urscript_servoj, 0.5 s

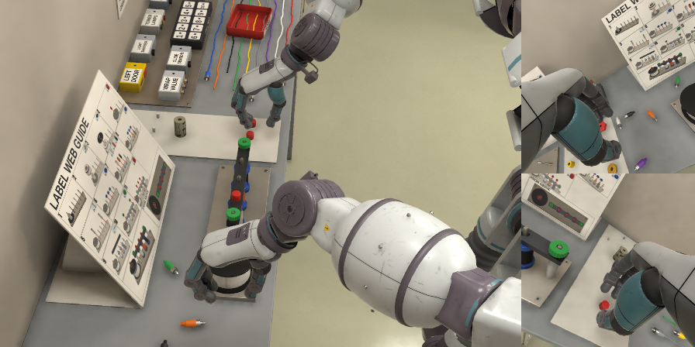R joints 102 61 -123 130 28 -61 93, 540 -225 939, 0 0 -100, 100 -1 0, 31, tips 21 32 153, 34 84 155, 9 84 154. L joints 85 88 -83 129 55 -57 52, 536 404 1076, 0 -1 -100, -100 -1 0, 44, tips 21 -26 153, 30 -90 155, 6 -90 154. Torso joints 552. Base. Camera 438 1240 2088, 5 -74 -67, -100 -8 2
servoj([1.7875, 1.0696, -2.1427, 2.2719, 0.4887, -1.0719, 1.6166]) # right
rq_move(189) # right
set_thumb([0.021, 0.032, 0.153]) # right
set_index([0.034, 0.084, 0.155]) # right
set_middle([0.009, 0.084, 0.154]) # right
servoj([1.4802, 1.5437, -1.4568, 2.2592, 0.9632, -0.9893, 0.9095]) # left
rq_move(161) # left
set_thumb([0.021, -0.026, 0.153]) # left
set_index([0.030, -0.090, 0.155]) # left
set_middle([0.006, -0.090, 0.154]) # left
set_torso([0.552])
set_base([0.000, 0.000, 0.0000])

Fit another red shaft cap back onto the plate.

servoj([1.7530, 1.0718, -2.1233, 2.2628, 0.4711, -1.0704, 1.6150]) # right
rq_move(188) # right
set_thumb([0.021, 0.033, 0.153]) # right
set_middle([0.009, 0.083, 0.154]) # right
servoj([1.4781, 1.5413, -1.4590, 2.2573, 0.9626, -0.9898, 0.9097]) # left
set_thumb([0.022, -0.025, 0.153]) # left
set_base([0.000, 0.000, 0.0001])
